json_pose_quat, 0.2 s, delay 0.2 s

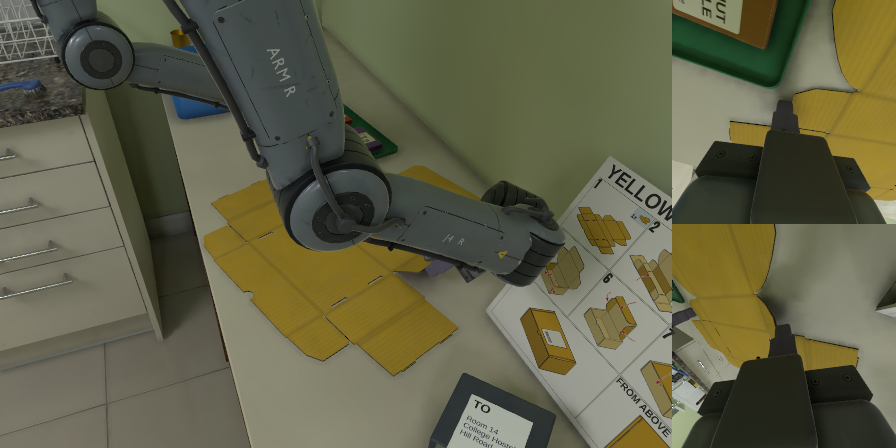R 415 -170 848, 0 51 -86, 1 -86 -51, 0. L 407 212 812, 0 1 -100, 2 -100 -1, 0. Base. Camera -103 -579 1461, 47 62 -63, 79 -61 -1
{"right": {"position": [0.415, -0.170, 0.848], "rotation": [0.265, -0.964, -0.007, 0.000], "gripper": 0.000}, "left": {"position": [0.407, 0.212, 0.812], "rotation": [0.007, -1.000, -0.010, 0.000], "gripper": 0.000}, "base": [0.000, 0.000, 0.000]}

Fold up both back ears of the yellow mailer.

{"right": {"position": [0.413, -0.107, 0.861], "rotation": [0.103, -0.995, -0.009, 0.001]}, "left": {"position": [0.407, 0.207, 0.810], "rotation": [0.001, -1.000, -0.008, -0.001], "gripper": 0.001}}
